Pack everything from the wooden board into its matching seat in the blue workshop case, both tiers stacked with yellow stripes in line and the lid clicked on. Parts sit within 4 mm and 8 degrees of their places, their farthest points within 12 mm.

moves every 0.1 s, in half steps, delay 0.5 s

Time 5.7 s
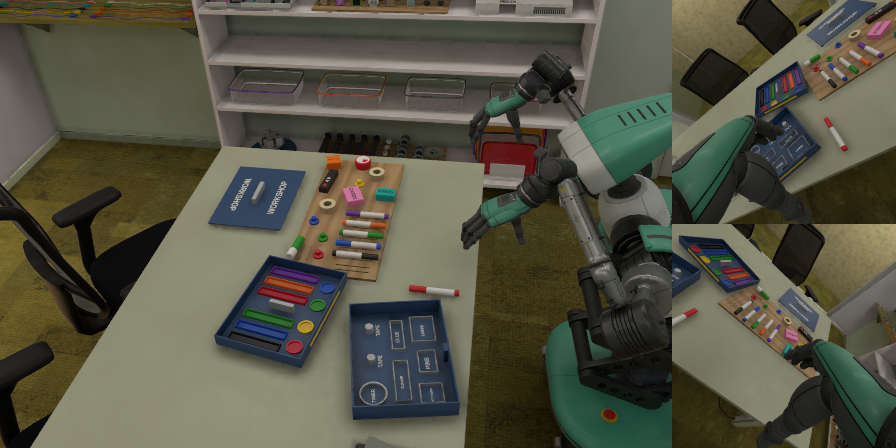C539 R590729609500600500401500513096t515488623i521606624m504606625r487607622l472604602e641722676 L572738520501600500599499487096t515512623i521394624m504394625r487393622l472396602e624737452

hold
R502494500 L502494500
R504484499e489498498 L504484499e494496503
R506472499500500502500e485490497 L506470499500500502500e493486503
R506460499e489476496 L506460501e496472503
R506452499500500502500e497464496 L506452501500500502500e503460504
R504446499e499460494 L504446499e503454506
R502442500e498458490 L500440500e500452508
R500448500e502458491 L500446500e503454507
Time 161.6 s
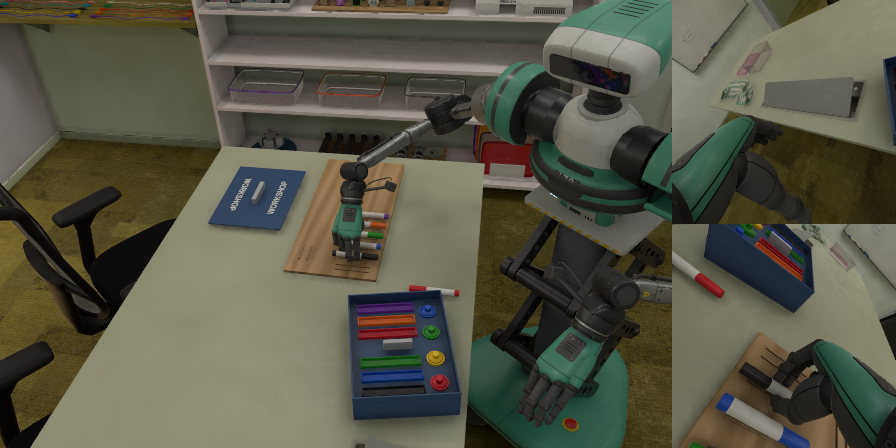C539 R494794577499600500480500402015t515532625i524561626m506562625r490540566l478539559e562735653 L578741420500600499578500562096t515512623i521394624m504394625r487393622l472396602e680708443

Rt501517495m500494497
Ri498490497r500500497l501500497
Rr500500497
R500498500l501501498
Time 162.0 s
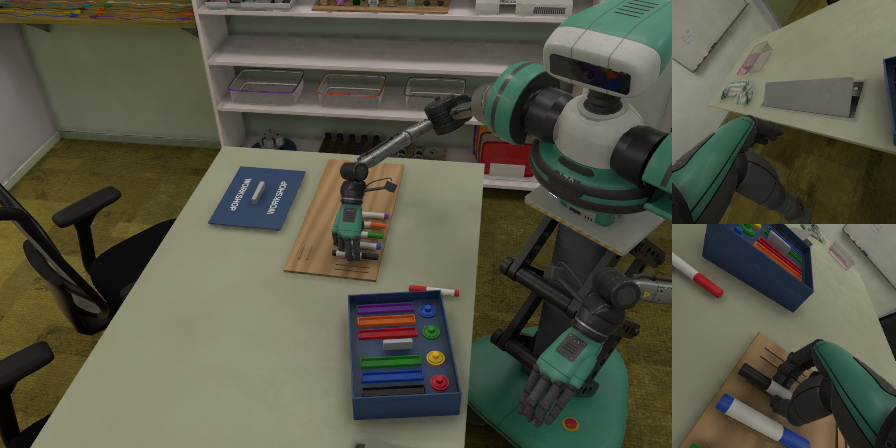C539 R494794577499600500480500402013t515532625i524559626m506560626r490540565l478539559e562736653 L578741420500600499578500562096t515512623i521394624m504394625r487393622l472396602e680708443

R500484500r500500497l500500498
R500462500
R501432496496498501500t502516495r500501497l500500498
R501410485494496501500
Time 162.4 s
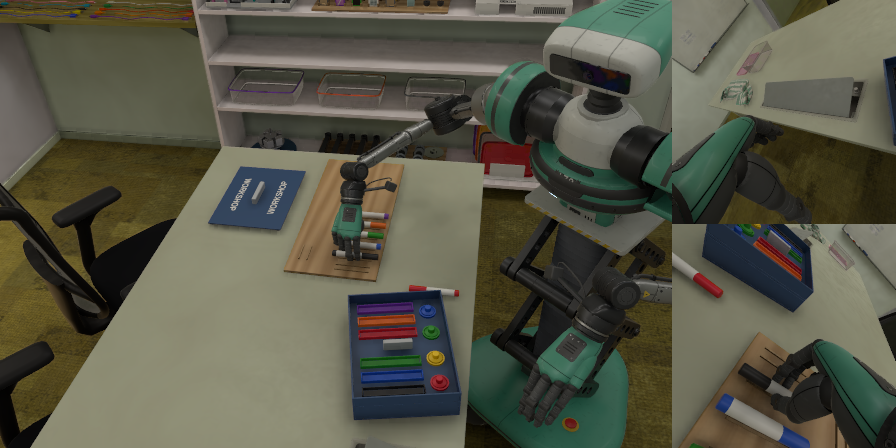C539 R494794577499600500480500402011t515533625i525559626m506559625r490540562l479539556e562735653 L578741420500600499578500562096t515512623i521394624m504394625r487393622l472396602e680708443

R507408462492494502500
R509420433490494502500t503516495r500501499l500501499
R515452408488494502500
R516478395488494500500
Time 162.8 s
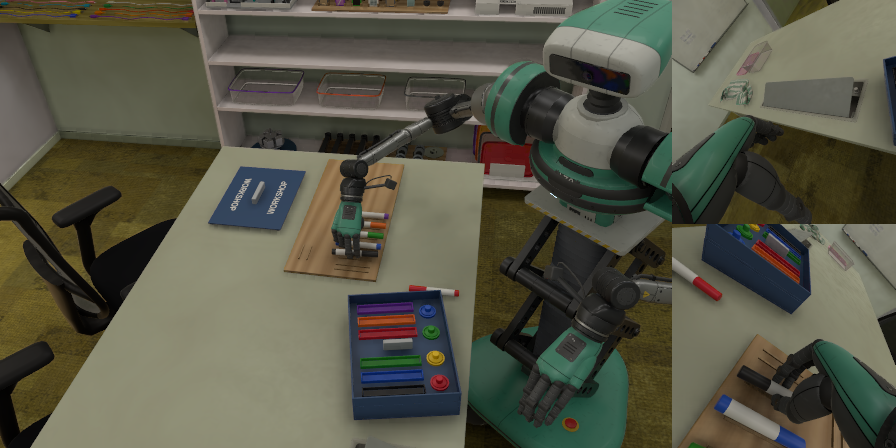C539 R494787577499600499480499402011t514533625i524558626m506560625r490540559l479539553e562733654 L577741420500600499578500562096t515512623i521394624m504394625r487393622l472396602e680708443

R519494388488494500500r499501499l500501499
R519498386488494502500
R519502386488494502500
R518500384488494500500
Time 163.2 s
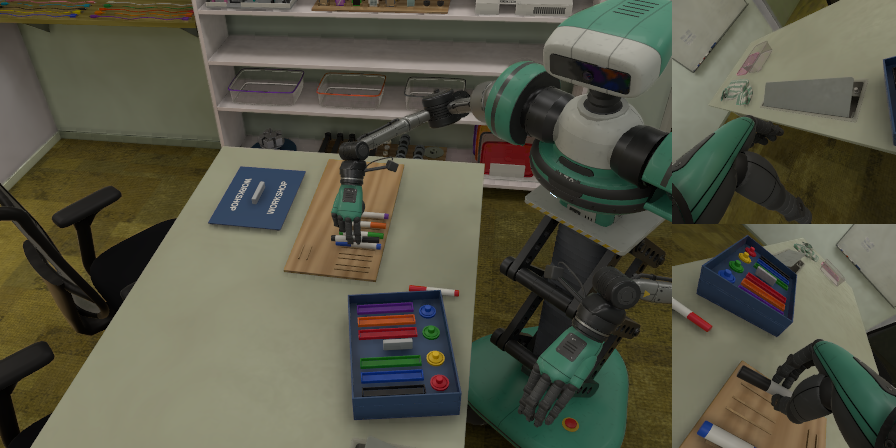C539 R495772567498600493484493402011t514533625i524558626m506560625r490541557l479540552e556730652 L578741420500600499578500562096t515512623i521394624m504394625r487393622l472396602e680708443

R520500384488494500500
R520500384488494502500
R519502386488494502500
R519500386488494502500
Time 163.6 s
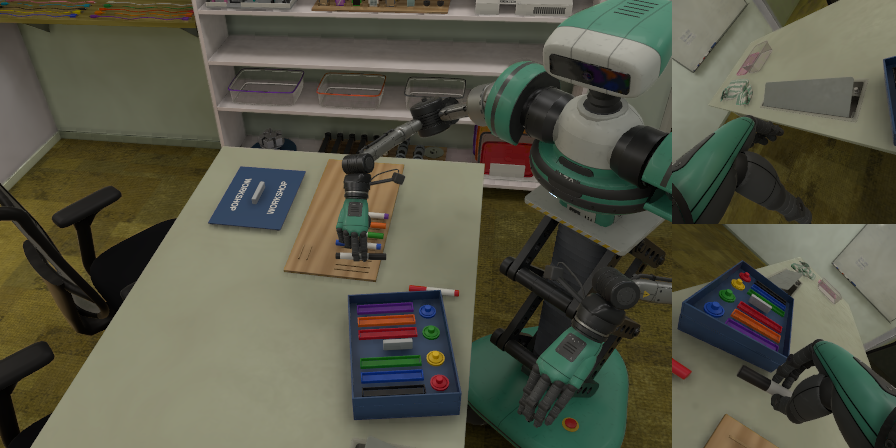C539 R499770545497599486488486402011t515533625i524558626m506560625r490542556l478541551e549736641 L577741420500600499578500562096t515512623i521394624m504394625r487393622l472396602e680708443

R521500386488494500500
R520500384488494500500
R520502384488494502500
R521502386488494502500t504516495r500501500
